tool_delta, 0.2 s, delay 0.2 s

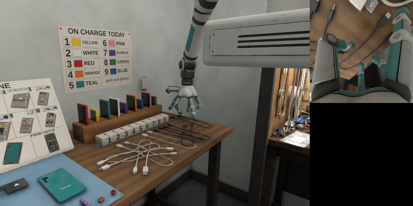R 164 304 1059, 0 100 0, 86 0 51, 56, tips 0 -37 139, 102 -33 138, 21 29 139, -21 29 139, -105 -34 136. Base. Camera 354, 0 23 97, 100 1 0

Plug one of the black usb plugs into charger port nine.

R500501466500500500474t500511494i510496491m491488493r509488493l492498493 B500500500
